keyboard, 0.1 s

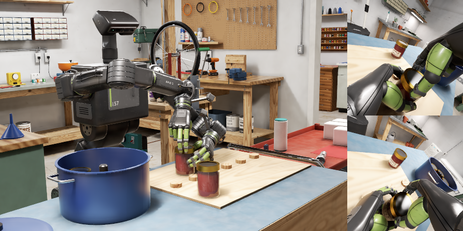R 32 395 1582, 0 100 -1, -17 -1 -99, 64, tips 15 7 125, 24 85 126, 6 86 125, -10 43 56, -22 42 51. L 35 444 1581, -83 43 -36, -40 -1 92, 64, tips 15 -5 125, 24 -84 126, 7 -84 125, -10 -43 55, -22 -42 51. Base. Camera 1383, 0 17 98, 100 3 0

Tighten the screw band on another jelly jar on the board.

R> r1 q1 x15 thumb 0 -6 1 index 0 3 1 middle 0 3 1 L> x15
